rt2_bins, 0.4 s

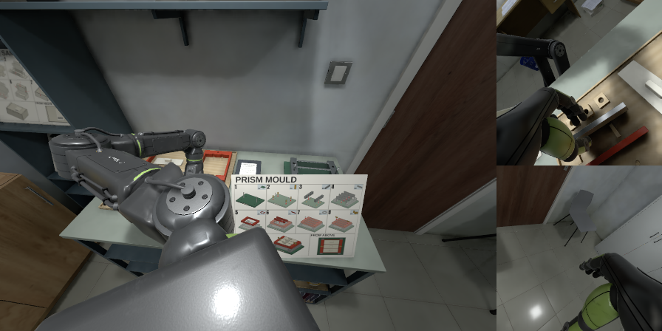R 329 -379 1211, 1 0 -100, 100 1 1, 96, tips 15 -12 123, 21 106 124, 4 106 125, -13 107 122, -28 104 102. L 32 569 884, 11 18 -98, 54 81 21, 24, tips 15 -28 125, 24 -66 126, 7 -66 125, -10 -40 66, -21 -39 60. Base. Head 66 43. Camera 52 76 1433, 30 67 -68, 91 -41 0

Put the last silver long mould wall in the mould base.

0 128 128 128 128 128 128 0 128 128 128 128 128 128 128 128 128 128 128 128 128 128 128 128 126 122 128 128 128 192 128 128 128 128 128 128 128 128 128 128 128 128 128 128 128 128 128 128 128 128
